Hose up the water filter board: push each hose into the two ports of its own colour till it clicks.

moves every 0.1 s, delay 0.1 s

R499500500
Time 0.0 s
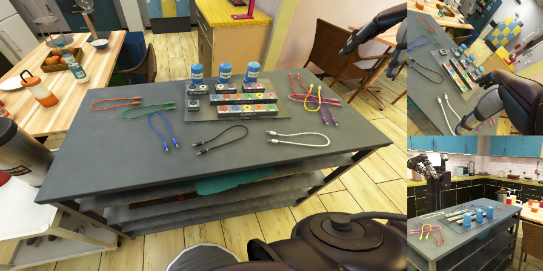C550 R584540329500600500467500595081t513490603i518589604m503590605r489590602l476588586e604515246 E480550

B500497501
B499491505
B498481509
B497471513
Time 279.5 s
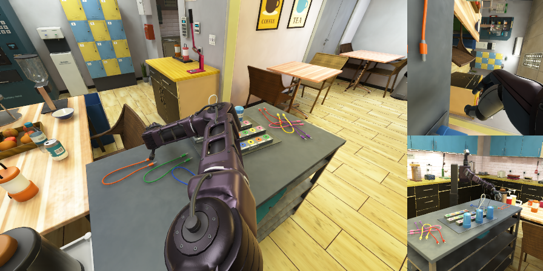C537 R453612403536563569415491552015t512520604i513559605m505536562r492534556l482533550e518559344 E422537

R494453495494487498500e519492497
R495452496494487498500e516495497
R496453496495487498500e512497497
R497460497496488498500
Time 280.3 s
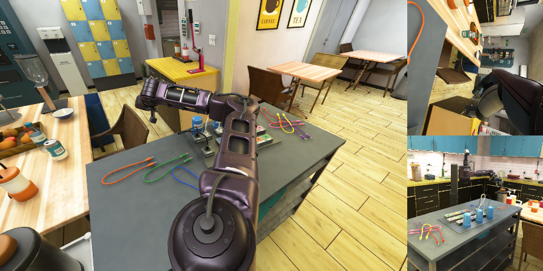C537 R449582401518571568403500525015t512520604i513559605m505536562r492534556l482533550e526555342 E422537

hold
hold
R500495498e500496500
R500487499e500489500
R499479499e500483500
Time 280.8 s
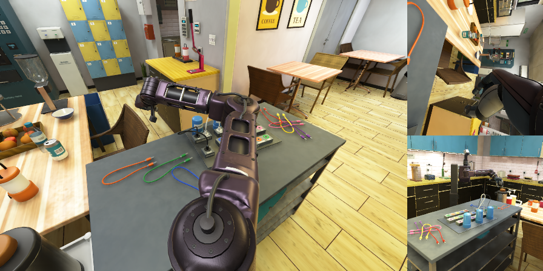C537 R449582400518571568403500525015t512520604i513559605m505536562r492534556l482533550e526555342 E422537

R499474499e499480500
R499476498e500480500
R500479499e501480500
R500479499e501479500
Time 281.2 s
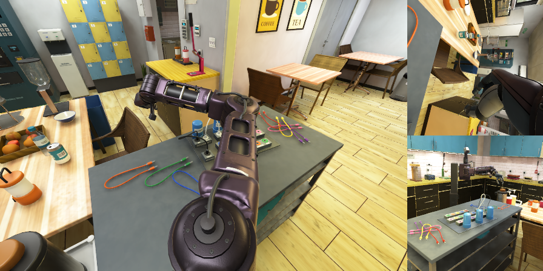C537 R449580401518571568403500525015t512520604i513559605m505536562r492534556l482533550e525555342 E422537

R500478499e501478500
R500478499e501477500
R500482499e501477500
R499489499e501483499
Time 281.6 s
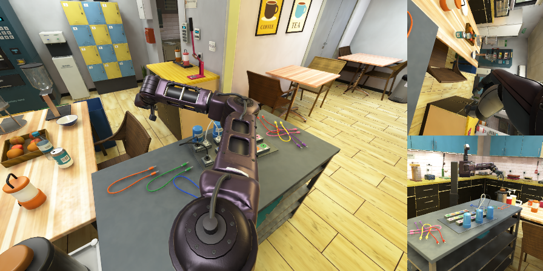C537 R449581401518571568403500525015t512520604i513559605m505536562r492534556l482533550e525556342 E422537

R499496498
hold
hold
hold
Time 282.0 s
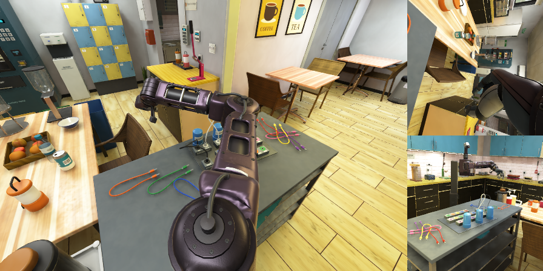C537 R449582401518571568403500525015t512520604i513559605m505536562r492534556l482533550e526556342 E422537

hold
B498497498
B491489491
B482479482
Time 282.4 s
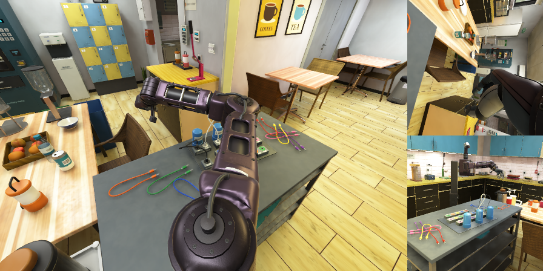C537 R449582401518571568403500525015t512520604i513559605m505536562r492534556l482533550e526556342 E422537

B474469473
B467461466
B462456462
B461455461
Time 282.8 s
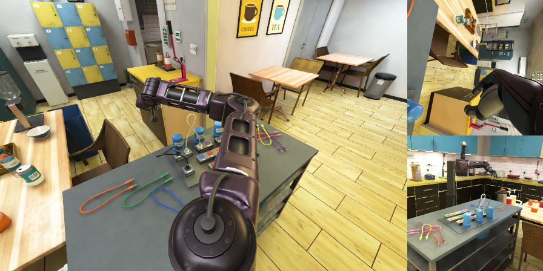C537 R449582401518571568403500525015t512520604i513559605m505536562r492534556l482533550e526555342 E422537

B462456462
B467461466
B473468472
B481477480
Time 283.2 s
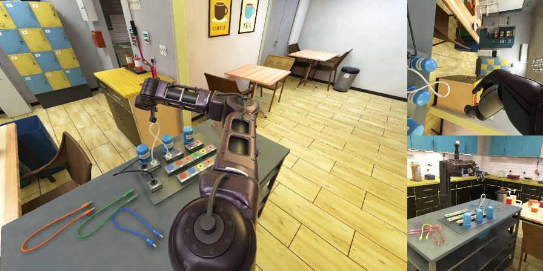C537 R449582400518571568403500525015t512520604i513559605m505536562r492534556l482533550e521556340 E422537

B490488489
B496494495
B495490493
B491480486
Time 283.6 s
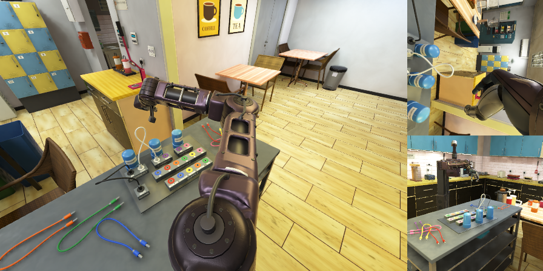C537 R448582400518571568403500525015t512520604i513559605m505536562r492534556l482533550e525556342 E422537

B485470477
B480461471
B477454467
B475451465
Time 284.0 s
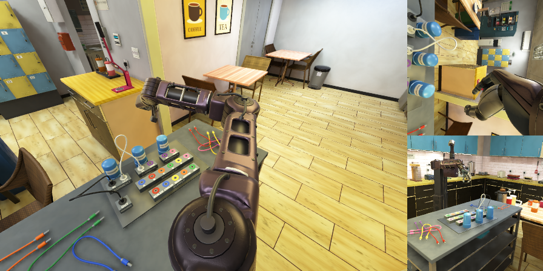C537 R449582401518571568403500525015t512520604i513559605m505536562r492534556l482533550e523556340 E422537

B475452464
B476454465
B478457468
B482464473
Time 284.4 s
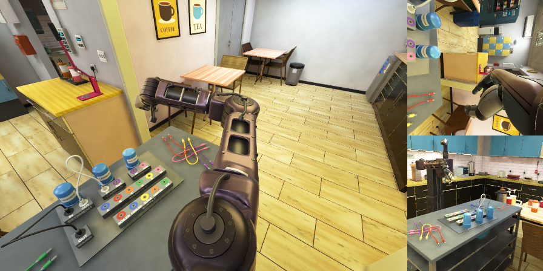C537 R449582400518571568403500525015t512520604i513559605m505536562r492534556l482533550e522556340 E422537

B487473480
B492483487
B497493495
hold
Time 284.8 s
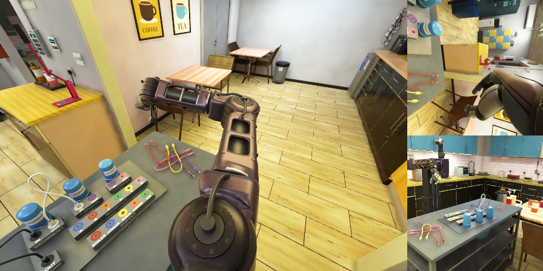C537 R448582400518571568403500525015t512520604i513559605m505536562r492534556l482533550e524555341 E422537

hold
hold
hold
hold
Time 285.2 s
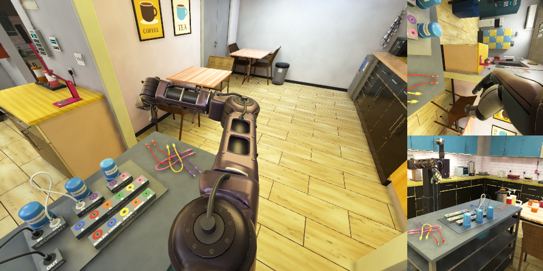C537 R449582401518571568403500525015t512520604i513559605m505536562r492534556l482533550e526556342 E422537

hold
hold
R501504498499505500500
R505510498498510501500
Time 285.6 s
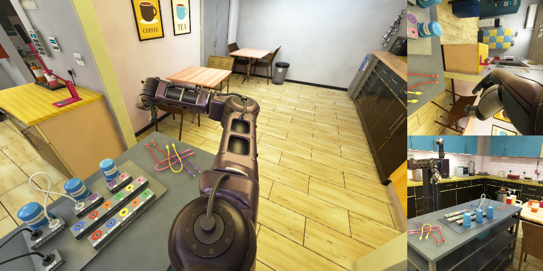C537 R449583401520571567404500528015t512520604i513559605m505536562r492534556l482533550e525556342 E422537

R508516497497514501500
R510520496496517502500
R511524495496519502500
R513526495496519502500
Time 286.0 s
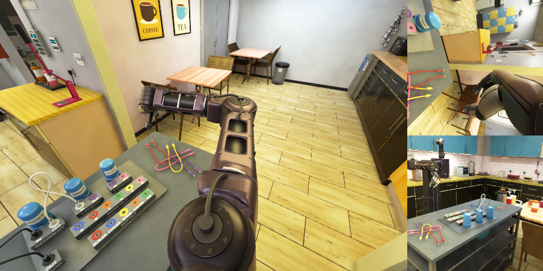C537 R453590399531575559411500547015t512520604i513559605m505536562r492534556l482533550e524556342 E422537

R514528495496519502500
R516530495496519503500
R517533494496519503500
R518535494497519504500
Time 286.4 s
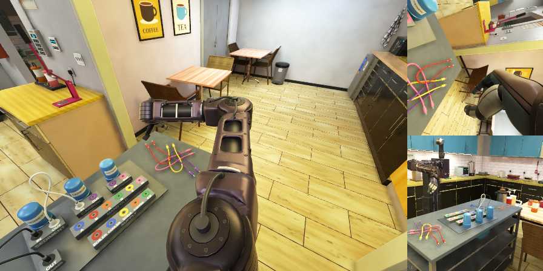C537 R460603397542579544428500569015t512520604i513559605m505536562r492534556l482533550e523557343 E422537

R520537494497519504500
R522539493497519504500
R522540493497519504500
R522541493498519504500
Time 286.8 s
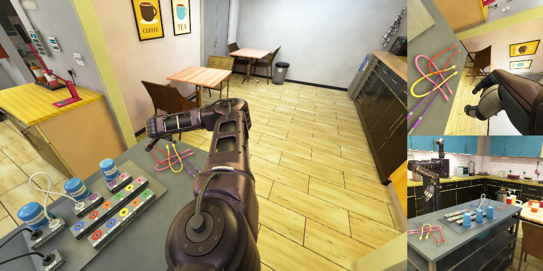C537 R469619394547584528450500587015t512520604i513559605m505536562r492534556l482533550e522558343 E422537

R521538493498519504500
R519535494498519504500
R518532494499519505500
R516530495499519505500
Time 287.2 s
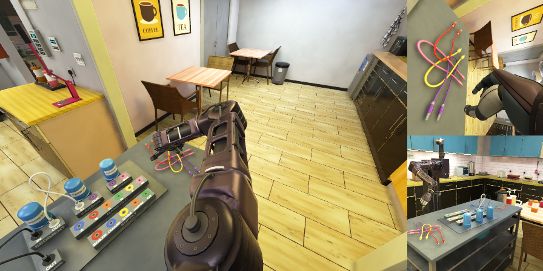C537 R478636391548587512476500597015t512520604i513559605m505536562r492534556l482533550e518560344 E422537

R514526495499519505500
R513523496500519505500
R511519496500519505500
R510516497500519504500
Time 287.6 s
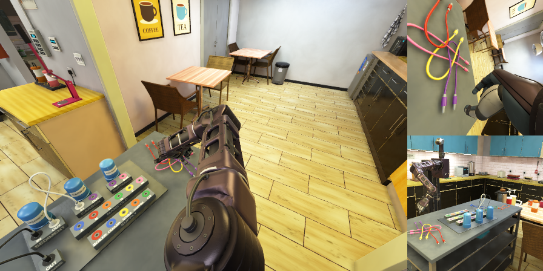C537 R484647389542591499504500600015t512520604i513559605m505536562r492534556l482533550e514564344 E422537

R508513497501519504500
R506510498501519504500
R505508498501518505500
R504507499502518505500
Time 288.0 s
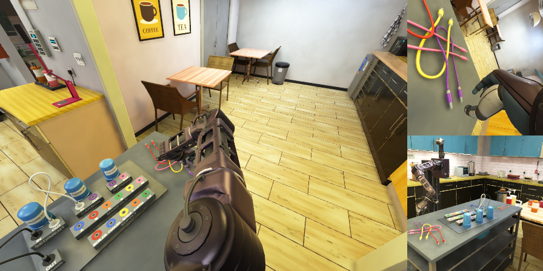C537 R487652388535593488532500595015t512520604i513559605m505536562r492534556l482533550e510567344 E422537

R503507499503519504500
R503507499503519504500
R502507499502519504500
R501508500502518504500e486507499
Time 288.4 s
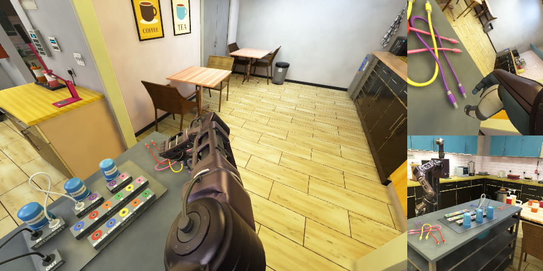C537 R488656388524596484557500582015t512520604i513559605m505536562r492534556l482533550e507570344 E422537

R500511501503516503500
R499512502503513502500
R499513501502508501500
R498511501
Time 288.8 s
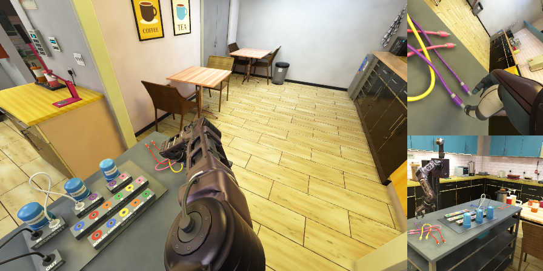C537 R488661389517597483573500568015t512520604i513559605m505536562r492534556l482533550e502574343 E422537

R499507501
R499502500
hold
hold
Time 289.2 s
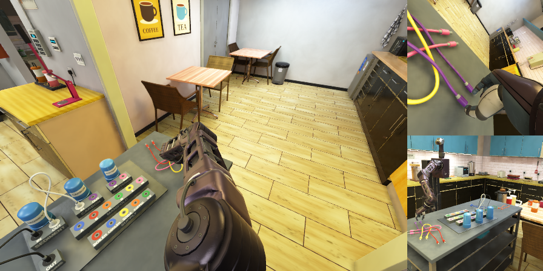C537 R487664390516597483574499567015t512520604i513559605m505536562r492534556l482533550e498577342 E422537

R499502499
R498506500t501505499i501494499r500500499
R497510500499501500500t500500501i500499500r500499500
R497512500t501507499i501493499m500500499r500500499l501500499
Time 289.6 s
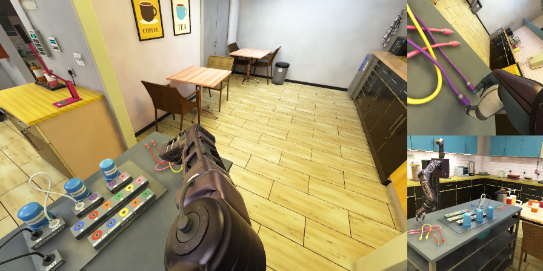C537 R487666390516597483574500567012t513522604i513557605m505536562r492534555l482533550e497578342 E422537

R498511499t500498501i499502501m500500501r499500500l501500500
R499509499500500499500t500499500i499501500
R500504499m500500501
hold
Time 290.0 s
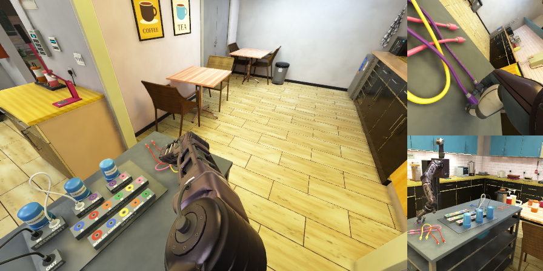C537 R486670391517597482575500567011t513522604i513556605m505536563r491534555l482533550e493584340 E422537

Ri500501500
Rt500499501r501500500
Rt500503501i500497501
Rt500504500
R500501498t500505500i500496500
Rt500506500i501493500
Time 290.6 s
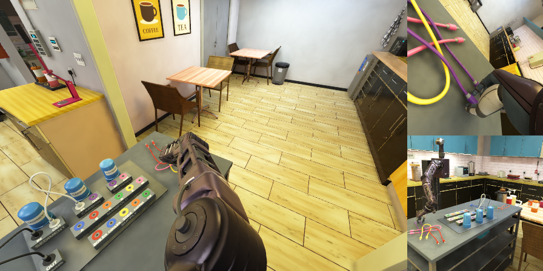C537 R486670391517597482575500567009t513524605i513555606m505536563r492534555l482533550e493584340 E422537

Ri501493500
Rt500505500i501493500
Ri501491499
Rt500506498i501491497
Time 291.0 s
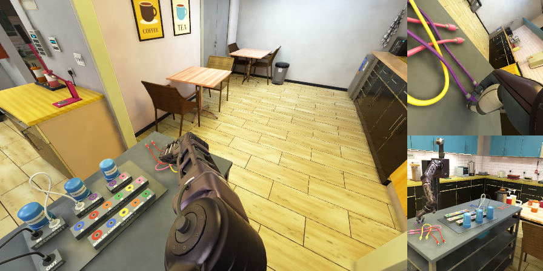C537 R486670391517597482575499567004t512528605i513552607m505536563r492534555l483533550e492584340 E422537

Rt502513495i503484494m500500498r499500498l500500498
Rt502520492i504478490m500500497
R499501497t502520492i504478491r500500497
R500498496m500500497l501500498
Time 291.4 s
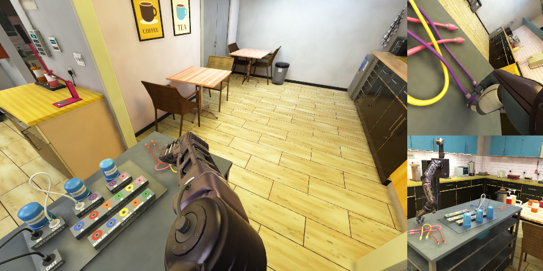C537 R486670391517597482575499567001t513529604i514550606m505536561r491534554l482533548e492584340 E422537

R501494496m500500497r500500498
R503487495t502517494i502481493r500500498l501500498
R504484494t502511496i502487495m500500497r500500498l500500498
R504488495t502509497i502489496r500500498
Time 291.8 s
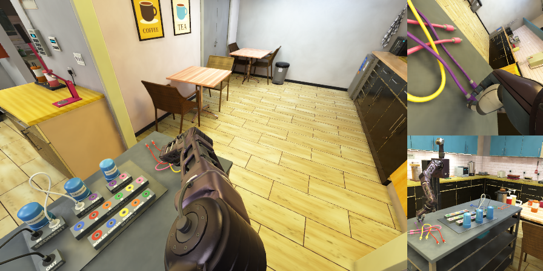C537 R487667389517597482574499567002t512529605i513550606m505536557r492534551l483533546e496580341 E422537

Rm500500497r500500498l500500498
Rt501511497r500500498
Rm500500498r500501498l500501499
hold
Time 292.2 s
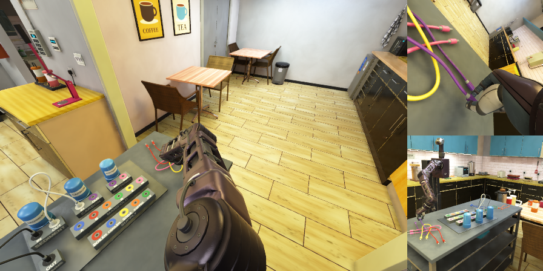C537 R488665389517597482574500567003t513528605i513550606m505537554r492534549l482533544e498578342 E422537

R501498502500496500500
R502497506501491501500m500501499r499501499l500501499
R503496510501486501500
R503496511500483500500
